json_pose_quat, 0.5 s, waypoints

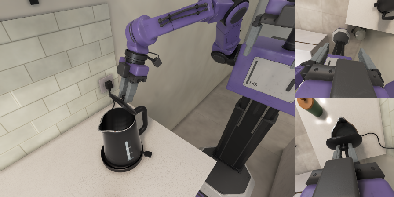R 642 -344 290, 37 -4 -93, -10 -99 0, 24. L 423 -30 459, 0 0 -100, 0 -100 0, 94. Camera 908 2 634, -57 -52 -63, -68 74 0
{"right": {"position": [0.642, -0.344, 0.290], "rotation": [0.009, 0.981, -0.051, 0.189], "gripper": 0.024}, "left": {"position": [0.423, -0.030, 0.459], "rotation": [0.001, 1.000, 0.000, 0.001], "gripper": 0.094}}

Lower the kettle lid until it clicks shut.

{"right": {"position": [0.688, -0.349, 0.247], "rotation": [0.011, 0.980, -0.050, 0.192], "gripper": 0.023}, "left": {"position": [0.423, -0.030, 0.458]}}
